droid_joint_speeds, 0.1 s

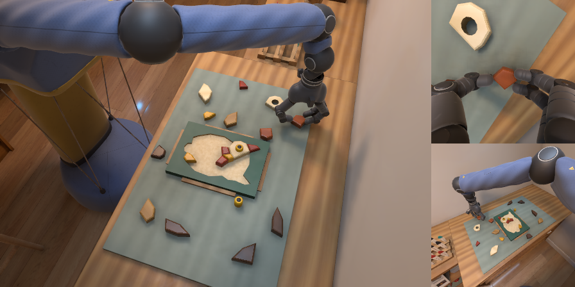R joints 104 -3 -117 63 -72 25 123, 902 144 33, 0 0 -100, 84 54 -1, 36, tips 0 -30 159, 15 29 160, -15 29 160. Torso joints 611. Base. Camera 980 -578 893, -26 49 -83, 88 47 0

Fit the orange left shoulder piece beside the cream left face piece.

[0.00, 0.00, 0.00, 0.00, 0.00, 0.00, 0.00, 0.86, 0.000, -0.010, 0.000, 0.000, 0.009, 0.007, 0.000, 0.000, 0.000, 0.000, 0.000, 0.000, 0.00]
